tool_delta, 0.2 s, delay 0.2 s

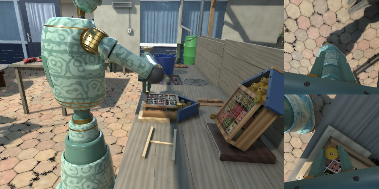R 34 405 1191, 0 100 0, 75 0 66, 29. L -235 352 1537, 0 100 -1, 88 -1 -47, 29. Base. Camera 514, 0 34 94, 100 -1 0

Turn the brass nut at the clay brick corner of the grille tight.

R499500499500499597490 L500500500 B500500500
